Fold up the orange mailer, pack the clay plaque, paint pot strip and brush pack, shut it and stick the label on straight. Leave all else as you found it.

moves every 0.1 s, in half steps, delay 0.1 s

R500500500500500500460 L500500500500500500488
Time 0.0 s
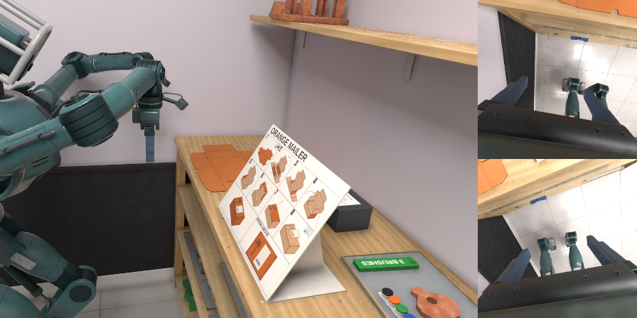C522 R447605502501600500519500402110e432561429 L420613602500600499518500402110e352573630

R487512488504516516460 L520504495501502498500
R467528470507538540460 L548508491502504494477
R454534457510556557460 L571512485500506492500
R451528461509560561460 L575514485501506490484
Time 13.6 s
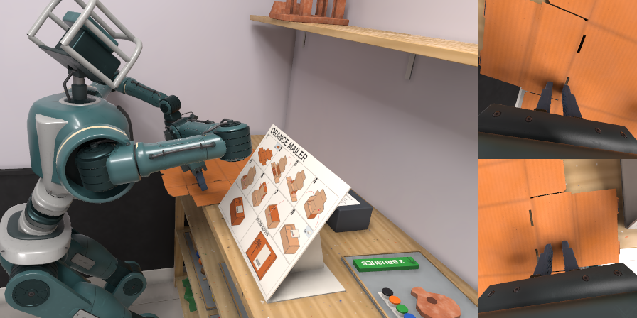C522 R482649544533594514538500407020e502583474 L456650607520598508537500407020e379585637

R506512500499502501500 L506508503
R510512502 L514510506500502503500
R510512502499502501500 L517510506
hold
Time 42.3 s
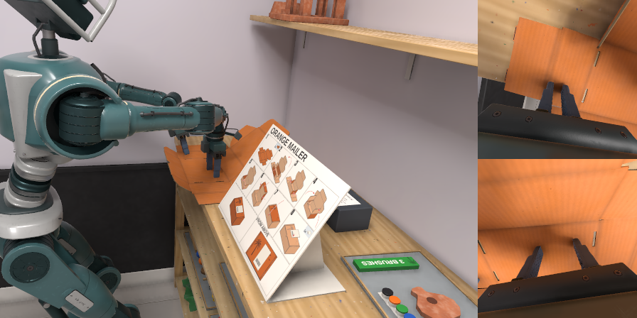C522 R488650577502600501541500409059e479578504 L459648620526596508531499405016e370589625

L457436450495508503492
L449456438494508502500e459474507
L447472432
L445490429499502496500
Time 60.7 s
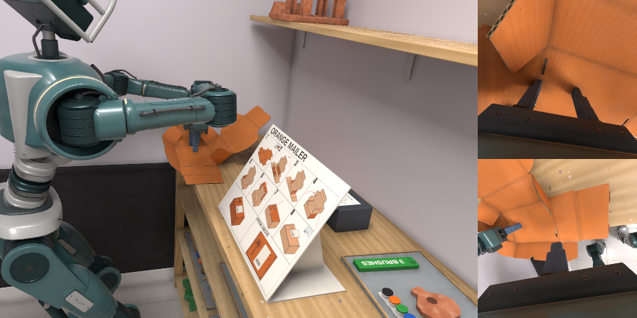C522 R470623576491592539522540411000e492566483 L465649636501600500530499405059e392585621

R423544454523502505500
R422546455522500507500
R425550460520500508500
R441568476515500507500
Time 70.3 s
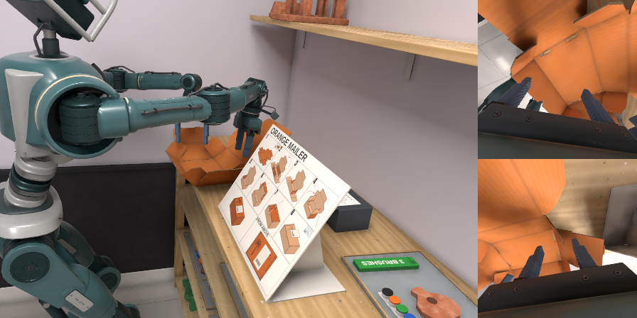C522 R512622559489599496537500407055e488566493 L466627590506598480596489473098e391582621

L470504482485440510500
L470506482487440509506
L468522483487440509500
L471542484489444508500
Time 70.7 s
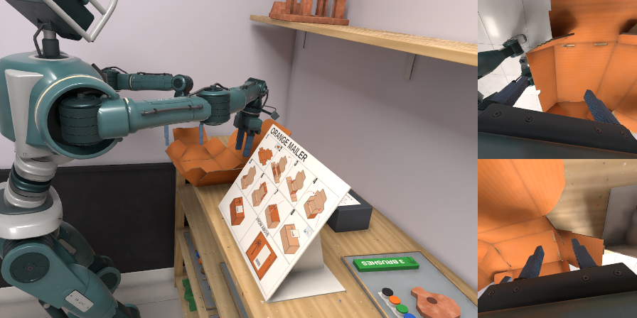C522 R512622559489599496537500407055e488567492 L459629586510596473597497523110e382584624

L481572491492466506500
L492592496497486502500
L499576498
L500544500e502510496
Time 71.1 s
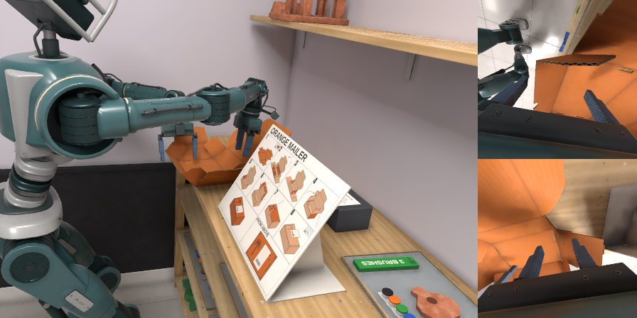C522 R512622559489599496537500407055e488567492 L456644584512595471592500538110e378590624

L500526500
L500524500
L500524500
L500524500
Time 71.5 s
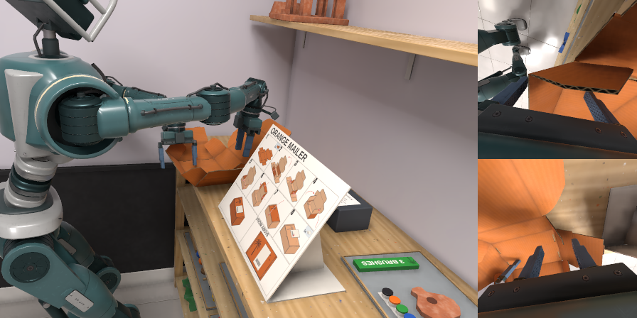C522 R512622559489599496537500407055e488566492 L457649584512595471592499538109e378592623

L498524501
L497524500
hold
hold
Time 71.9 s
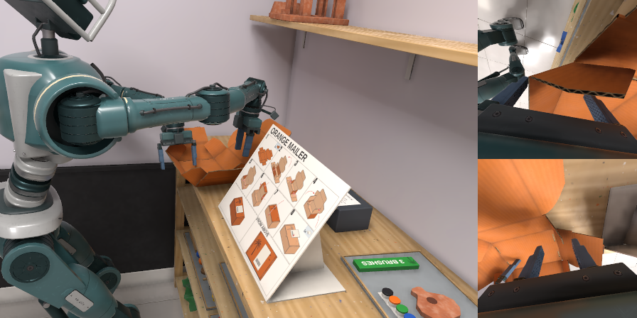C522 R512622559489599496537500407055e488567492 L457649584515595472592496538109e377592623

L497522500497502510500
hold
hold
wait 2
R504530499498498501485 L506520501495500511486
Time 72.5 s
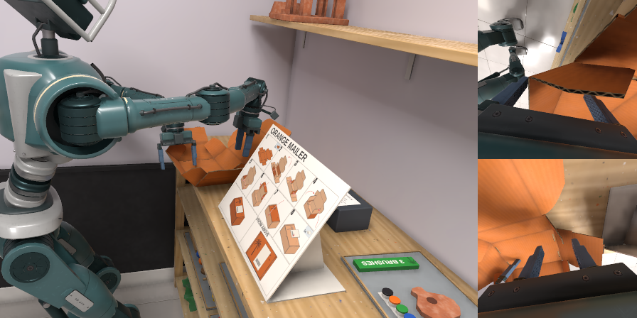C522 R512622559489599496537500407055e488567492 L457649584515595473592496538109e377592623

R506560498 L511520502495500513483
R504576499 L508518501494500519500
R501568502500500500460e496528505 L502516499492500523493
R499544506500500500460 L502516499491500521500
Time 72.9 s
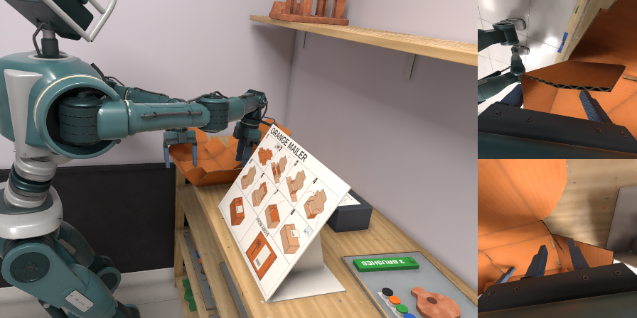C522 R512633558488599495538500407036e487572493 L459649585511595471592501539089e380592622

R498518511 L499518498493502517491
R498504514 L502522499
R495500513 L499522498495502511490
R499502508 L501524502497500510500
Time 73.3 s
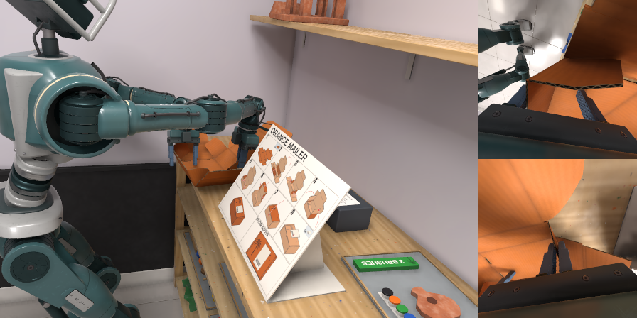C522 R511637561488599496539501408003e486574495 L461648586506595469592506538074e384592621

R500502510 L501524502497500510489
L504524502
L501524502497500510489
R499502506 L504524502
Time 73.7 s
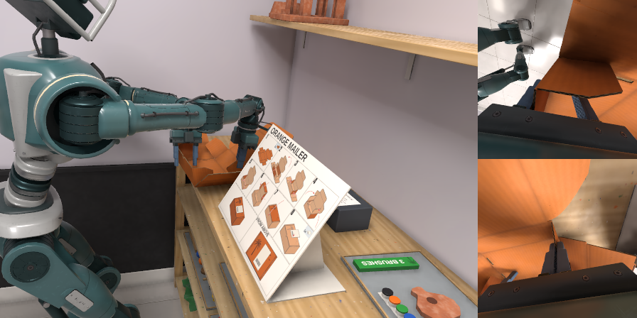C522 R510637561488599495537500407002e484574498 L463648587506595468592507538056e386592621

L501524502497500510488
L504526502
L504526502
hold
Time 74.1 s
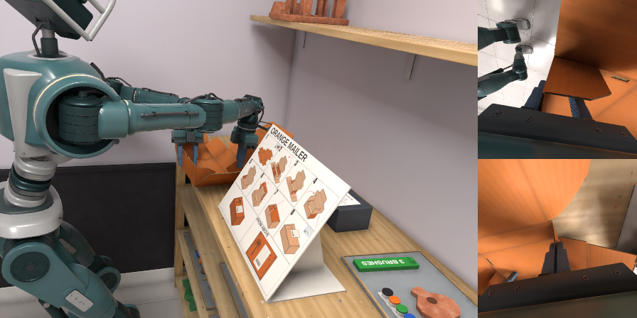C522 R510636562489599495537499407002e484574498 L464648587506595469592506538044e387592620

hold
L501526502497500510506
hold
R495504503500498500500
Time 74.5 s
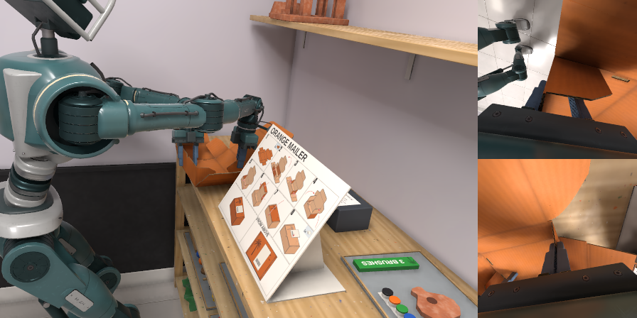C522 R511636562490599495537499407002e484574498 L465648587507595469592506538043e387592620

R490504503505498489500
R483504497509498479500
R479506495514498471500
R475508493512498469500e528476446
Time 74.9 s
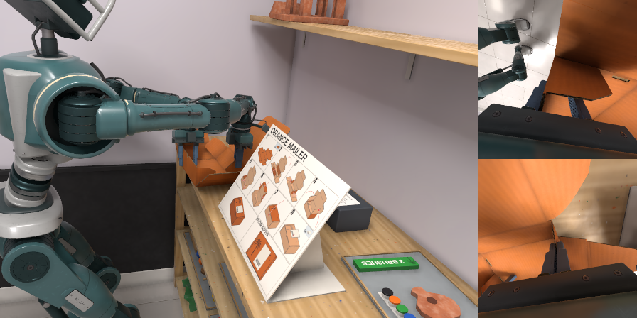C522 R509636561503600500537499407002e488572491 L465648587507595469592506538043e387592620

R473512492512498469500e519478462
R471516491512498469500e514482471
R471520491512498472500e508484480
R471524491512498472500e505494487
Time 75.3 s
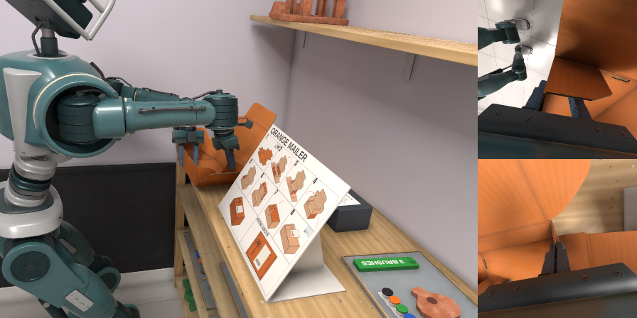C522 R505637559529595511537500407002e493567482 L465648587507595469592506538043e388592620

R473528490511498470500e503500493
R474532491511498470500e500504500
R481528494507498483500e497506507
Re500506500
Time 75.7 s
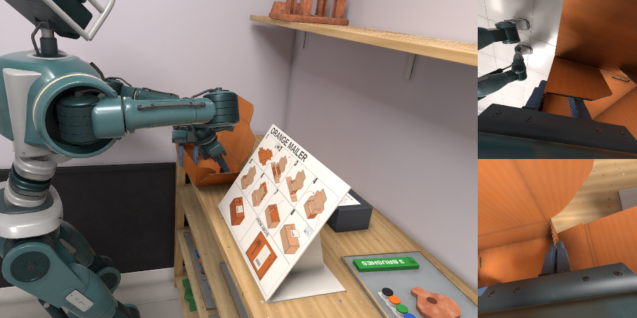C522 R499640558552583521537500407002e493566481 L465648587507595469592506538043e388593620

hold
R497514500
R497514500498500504508
R502514503500500497500
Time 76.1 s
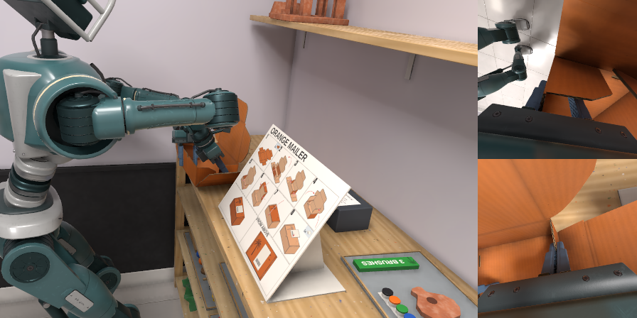C522 R499640558552583521537500407002e493566481 L465648587507595469592506538043e387592620

R511514505505502489500
R516516506507502483500
R516518506508502480500
R516522506508502480500
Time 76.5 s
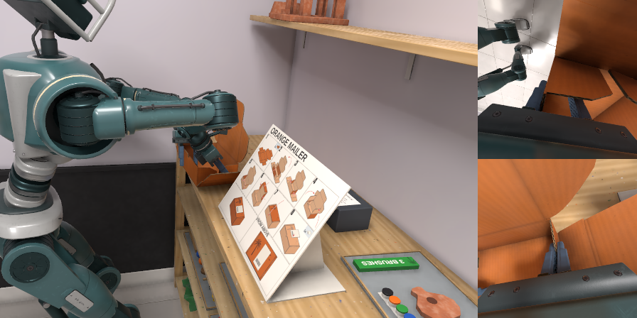C522 R500641558559577523537500407003e493567482 L465648588507595469592506538042e388592620

R515526504506502481500
R513530501505502487500
R510532500
R509532499500500500500
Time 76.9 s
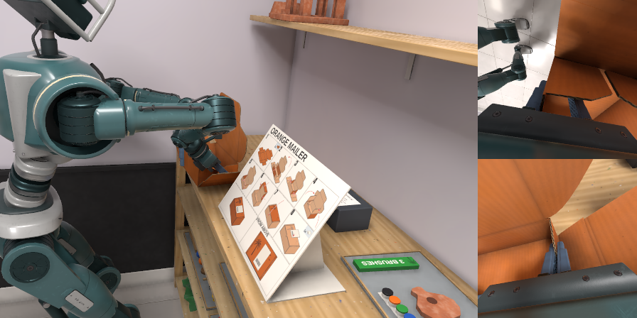C522 R501643559568568526536500407003e492571485 L466648587507595469592506538042e388592620

hold
hold
hold
L489478498497502510518
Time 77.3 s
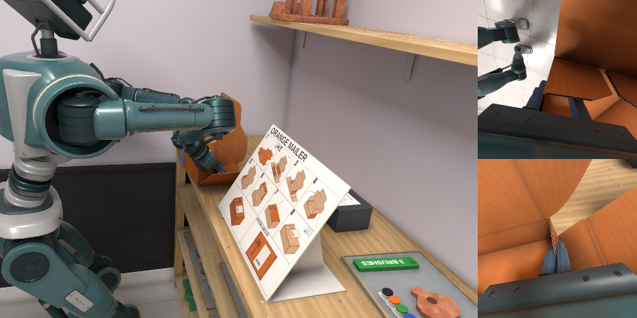C522 R502644559569567527536500407003e492571485 L466648587507595469592506538042e388592620

L486432498
R502526496 L496392498e504452512
L500388500500504503500e507448510
L501410512503518493493
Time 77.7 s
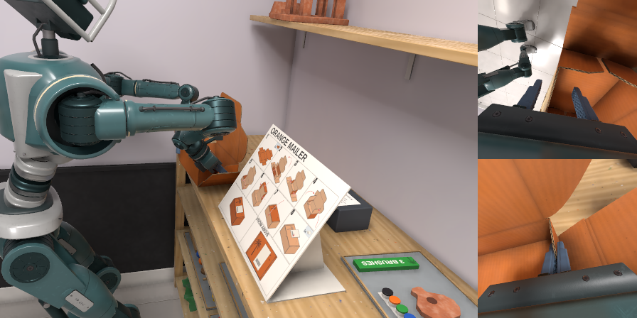C522 R502644559569568527536500407003e492571485 L463633587503595468592509537060e388587621

L501436522508536484484
L500460527512546479500
L502472528513550476490
L504480529513550476500
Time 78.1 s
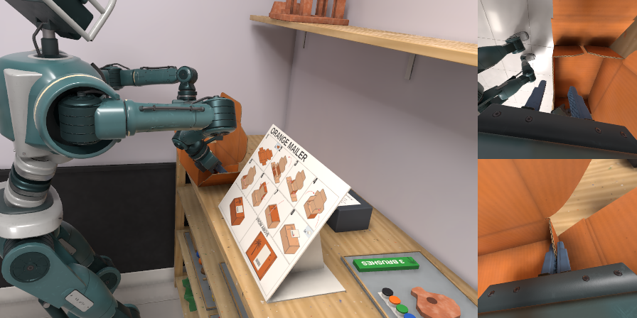C522 R502644559568568527536500407003e492571485 L463620591507596473599496512039e387581623

L504480527513548476492
L504480527513548476500
L504482527513548476493
L507484527515550477500
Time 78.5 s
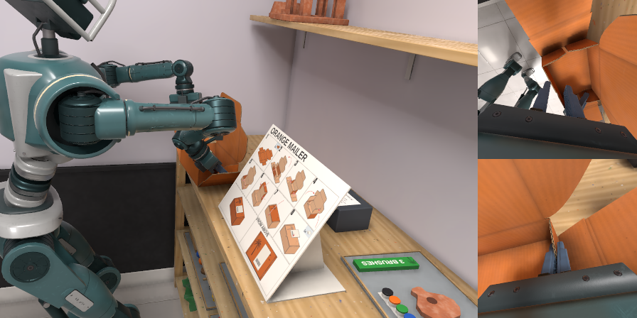C522 R502644559568568527536500407003e492571485 L463615597516596478595479476023e383579625

L511488529515548477496
L519494533520546476500
L525502539523544477497
L529504538525544477500
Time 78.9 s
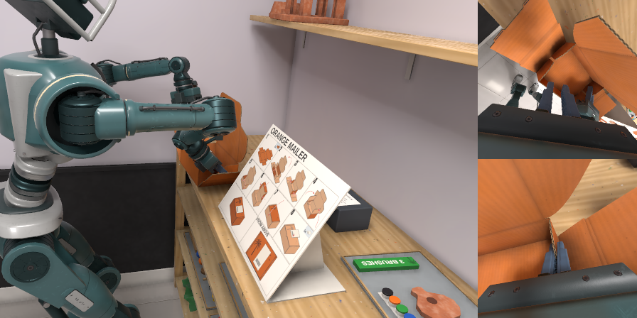C522 R502644559568568527536500407003e492571485 L466613603526595483576469443013e379579626

L532506538525544477497e494498502
L534506537527544476500e494498502
L536506541527544476500
L546508544525542477500
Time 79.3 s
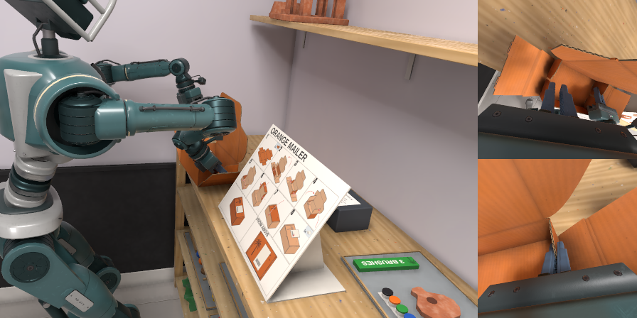C522 R502644559568568527536500407003e492571485 L472614610539592490548471417010e378579626

L558510547523538477500
L580512551517524483500
L589514550509510489503
L564510531
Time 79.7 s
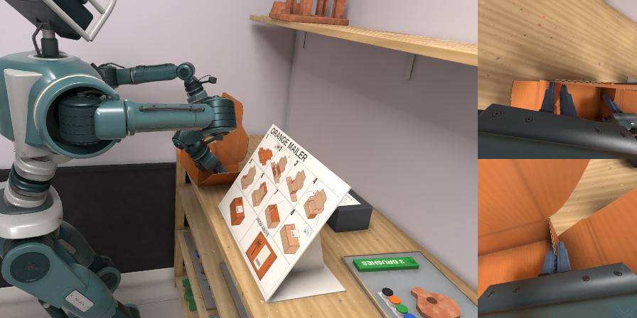C522 R502644559568568527536500407003e492571485 L486615620550587493525478406010e382581625

L519504513497500500497
L460488509485504510500
L413478515472506522496
L388488528472504532500e448480517
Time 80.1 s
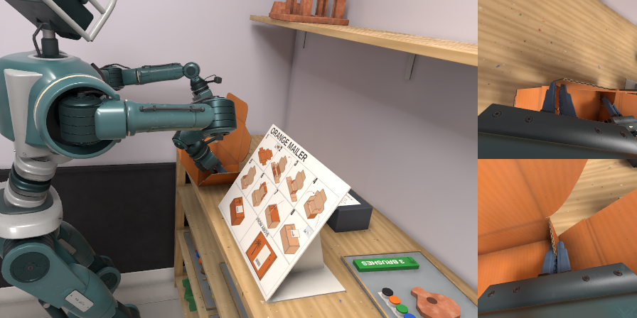C522 R502644559568568526536500407003e492571485 L485614624546588486523473407006e387581623

L383508539479502537500
L397532551489500537500
L414556561495498531500
L441580559
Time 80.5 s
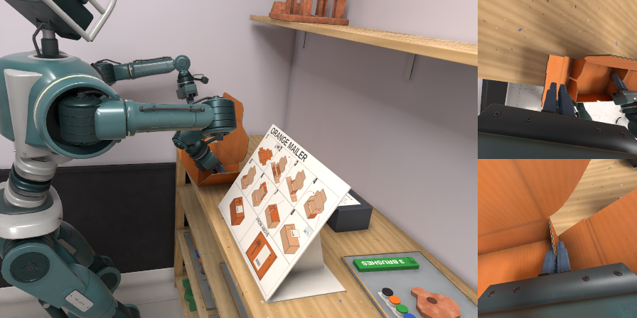C522 R502644559568568526536500407003e492571485 L461619634523594475530468410006e377579626

L466594549496500505504
L490606517490502500504
L507604485485502496500
L518564463477502492500e507532490
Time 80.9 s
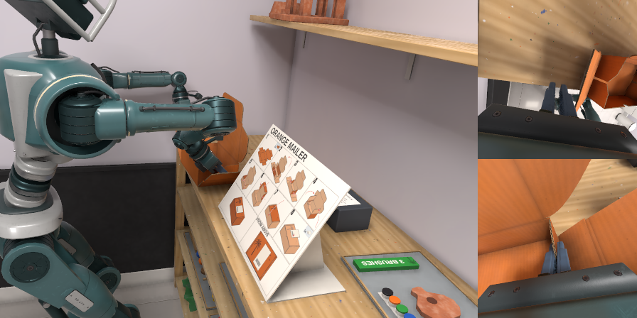C522 R502644559568568526536500407003e492571485 L457637640522593470530464412010e376584625

L521516453472502488505e507516495
L521490451468504486500
L521488451466504487505
L521488451466504487500
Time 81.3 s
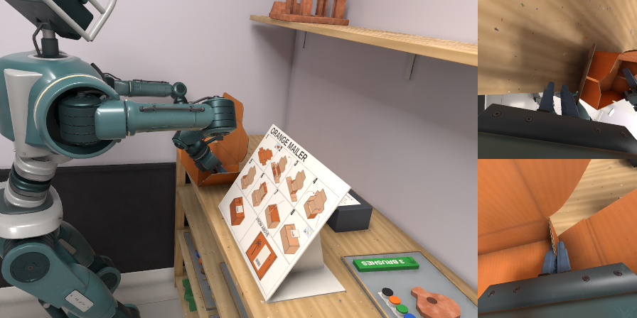C522 R502644559568568526536500407003e492571485 L461640630528582451524444421019e378590624

L520490452469504490500
L514494471480502492500
L507498490
hold
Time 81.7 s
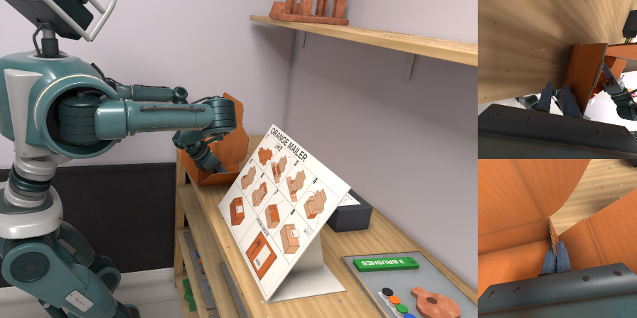C522 R502644559568568526536500407003e492571485 L464638622533570437518430431020e380594622

hold
L510490486485500496518
L518478470471502491528
L526474457469502490500
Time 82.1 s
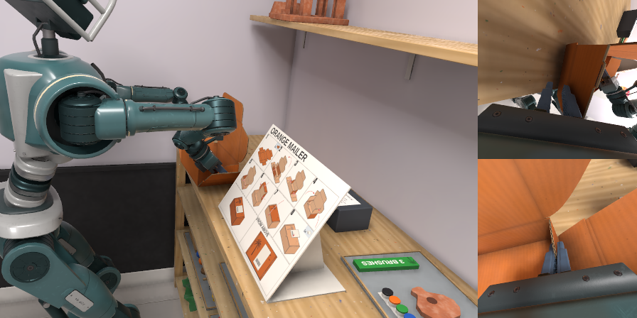C522 R502644559568568526536500407003e492571485 L465636620534565432517425436024e380594622

L527474451477502495500
L529480445487500502500
L530488442499500508500
L525498453512498514500e508488504
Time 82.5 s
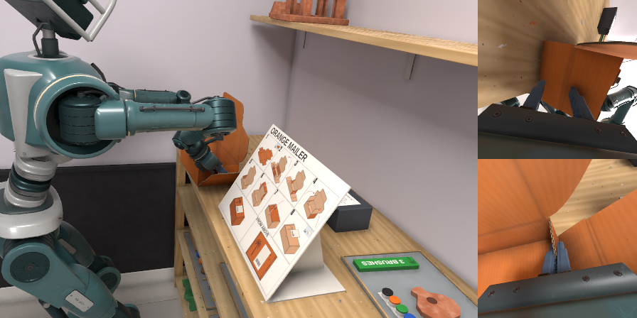C522 R502644559568568527536501407003e492571484 L470631610534554423515416447047e383597620

L521502468524498517500
L517508478531500520500
L512510486533500518500
L508512494534498517500
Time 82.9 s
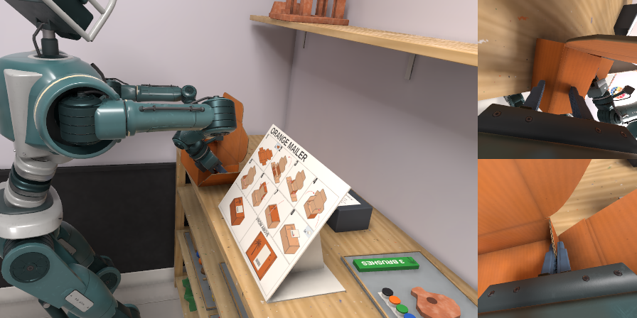C522 R502644559568568526535500406003e492571485 L473631604527570434524429434047e385593621

L506512498536498519500
L506514498537500518500
L504514499538500515500
L504516499537500511500
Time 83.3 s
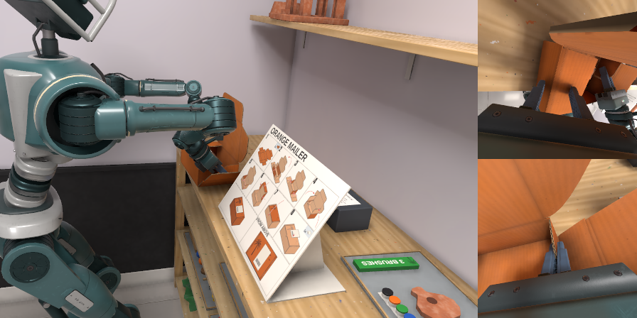C522 R502644559568568526535500406003e492571485 L474633603518587455532451419048e389588621

L506518501539500509500
L507522500540498504500e514478500
L508530501539498499497e507486500
L509530506538496495500
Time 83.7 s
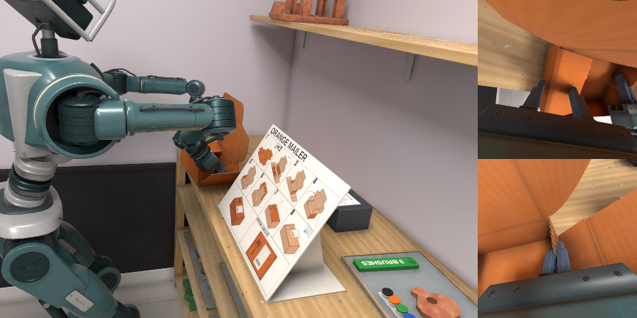C522 R503644559568568526536500407003e492571485 L475636602515597483535478409045e392584621

L510526510536496489497
L513524511533496481500
L514524512529496475496
L515524514525496470500
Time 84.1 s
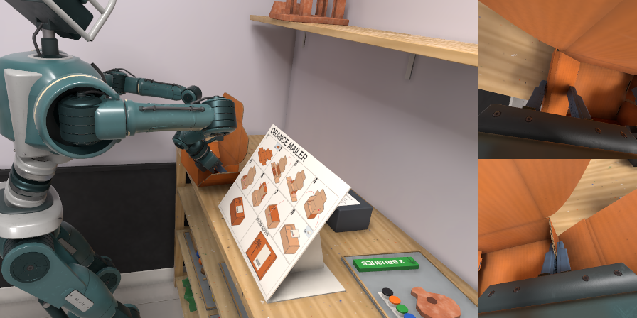C522 R503644559568568526536500407003e492571485 L477639603525597504536495407039e391584621

L516524513521498468495
L518522514518498467500
L519522513516500467496
L514526512510500476500
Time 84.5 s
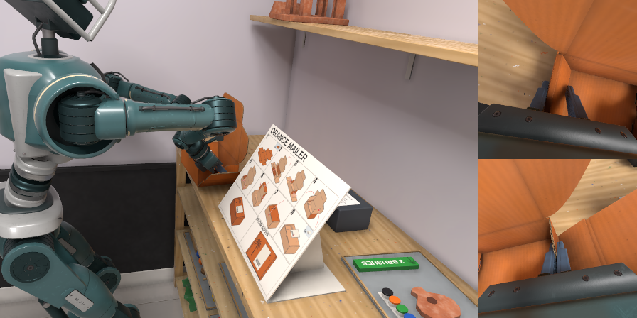C522 R503644559568568526536500407003e492571484 L480642606546587518537500407031e385587622

L506532508505500489490
L501526509502500496500
L501520504500502500490e498500501
L499514508
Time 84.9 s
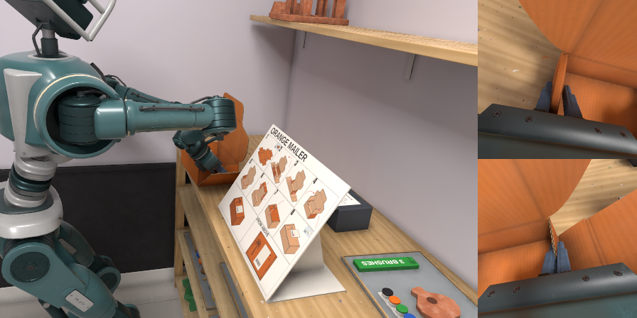C522 R503644559568568526536500407003e492571484 L481645608553582521537500407019e382590622

L500512507500500500492
L499510508500500500493
L499510506500500500495
hold
